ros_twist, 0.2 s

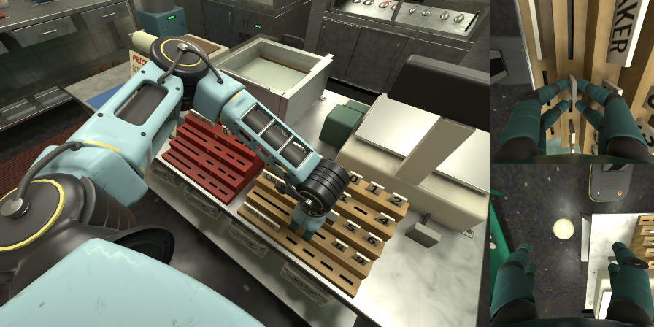R 376 -426 339, 0 0 -100, 0 100 0, 112, tips 19 -66 131, 19 66 131, -19 66 131, -19 -66 131. L 399 79 77, 20 0 -98, 98 1 20, 10, tips 19 13 131, 19 -13 131, -19 -13 131, -19 13 131. Base. Head 39 50. Camera 113 47 599, 50 40 -77, 63 -78 0

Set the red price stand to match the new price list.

right_twist: {linear: {x: 0.000, y: 0.000, z: 0.000}, angular: {x: 0.00, y: 0.00, z: 0.00}}
right_gripper: {position: 0.112}
right_thumb: {thumb_x: 0.000, thumb_y: 0.000, thumb_z: 0.000}
right_index: {index_x: 0.000, index_y: 0.000, index_z: 0.000}
right_middle: {middle_x: 0.000, middle_y: 0.000, middle_z: 0.000}
right_ring: {ring_x: 0.000, ring_y: 0.000, ring_z: 0.000}
left_twist: {linear: {x: -0.003, y: -0.001, z: 0.000}, angular: {x: 0.00, y: 0.00, z: 0.00}}
left_gripper: {position: 0.000}
left_thumb: {thumb_x: 0.000, thumb_y: -0.029, thumb_z: -0.001}
left_index: {index_x: 0.000, index_y: 0.034, index_z: 0.000}
left_middle: {middle_x: 0.000, middle_y: 0.025, middle_z: -0.001}
left_ring: {ring_x: 0.000, ring_y: -0.027, ring_z: -0.001}
cmd_vel: {linear: {x: 0.000, y: 0.000}, angular: {z: 0.00}}
head: {pan: 0.00, tilt: 0.00}
